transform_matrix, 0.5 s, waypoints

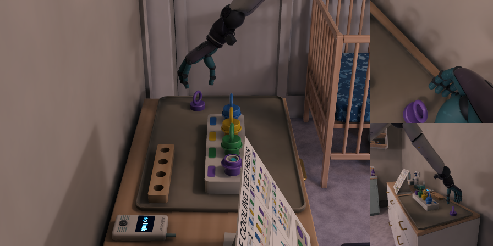R 648 -230 101, 0 0 -100, 99 15 0, 65, tips 15 7 124, 21 87 125, 4 87 125, -12 87 122, -28 89 109. Base. Camera 665 1368 839, 2 -87 -48, -100 0 -4
matrix: -0.148 0.989 0.001 0.648 0.989 0.148 0.002 -0.230 0.002 0.001 -1.000 0.101; gripper: 0.065; thumb: 0.015 0.007 0.124; index: 0.021 0.087 0.125; middle: 0.004 0.087 0.125; ring: -0.012 0.087 0.122; little: -0.028 0.089 0.109
base: 0.000 0.000 0.000

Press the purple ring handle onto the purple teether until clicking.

matrix: -0.095 0.995 0.005 0.654 0.996 0.095 0.002 -0.240 0.001 0.005 -1.000 0.088; thumb: 0.015 0.006 0.124; little: -0.028 0.089 0.110
